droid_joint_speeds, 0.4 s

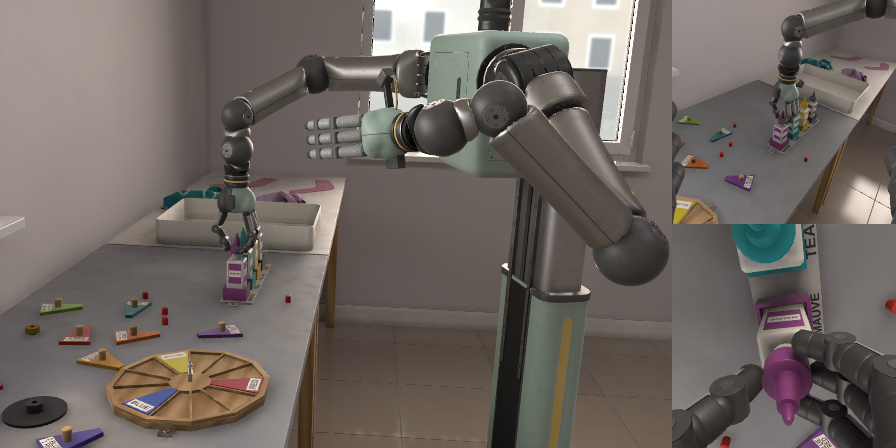R joints 90 46 -110 91 -70 -1 -27, 542 -298 138, 0 0 -100, -95 30 0, 27, tips 0 -21 145, 23 14 145, 0 23 147, -23 11 145. L joints -15 47 47 136 -69 38 158, 379 225 463, 33 -93 -16, -94 -34 4, 126, tips 0 76 145, 23 -74 147, 0 -74 147, -23 -74 147. Torso joints 845. Base. Camera 630 1355 585, -19 -95 -23, -98 19 4

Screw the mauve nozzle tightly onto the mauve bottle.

[-0.18, 0.04, 0.26, -0.03, -0.13, -0.11, 1.99, 0.91, 0.000, 0.004, -0.002, 0.000, -0.003, 0.000, 0.000, -0.004, -0.002, 0.000, 0.000, 0.000, -0.01, -0.01, -0.01, 0.00, 0.00, 0.00, -0.02, 0.00, 0.000, 0.000, 0.000, 0.000, 0.000, 0.000, 0.000, 0.000, 0.000, 0.000, 0.000, 0.000, 0.005, 0.000, 0.000, 0.000]
